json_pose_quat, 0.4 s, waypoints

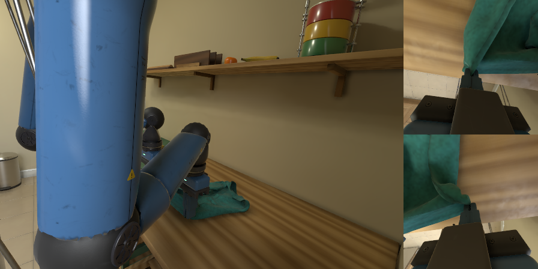R 315 -76 66, 0 0 -100, 1 -100 0, 3. L 284 106 87, 0 0 -100, 0 -100 0, 5. Base. Camera 6 -446 397, 65 73 -21, 75 -65 8
{"right": {"position": [0.315, -0.076, 0.066], "rotation": [0.002, -1.000, -0.003, 0.000], "gripper": 0.003}, "left": {"position": [0.284, 0.106, 0.087], "rotation": [0.001, 1.000, 0.002, -0.001], "gripper": 0.005}, "base": [0.000, 0.000, 0.000]}

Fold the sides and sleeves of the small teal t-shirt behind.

{"right": {"position": [0.303, -0.107, 0.083], "rotation": [0.000, -1.000, -0.002, 0.001]}, "left": {"position": [0.284, 0.111, 0.090], "rotation": [0.000, 1.000, 0.002, -0.001], "gripper": 0.003}}
